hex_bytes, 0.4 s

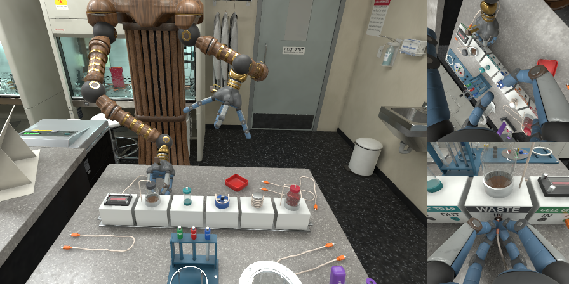R -235 765 890, 0 58 -82, -70 58 41, 7, tips 0 -9 177, 9 2 177, -2 17 180, -17 1 180. L 18 459 999, -37 88 -29, -2 31 95, 34, tips 0 27 163, 145 0 158, -1 -27 163, -146 0 157. Base. Camera 812, 1 47 88, 100 -2 0

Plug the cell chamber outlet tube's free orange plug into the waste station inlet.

76785775F800800800FFF80080F7FC7F48007F87FC7F57F58228077F58037FA811800800800D2D8008008008008008008008008008008008008098007FD
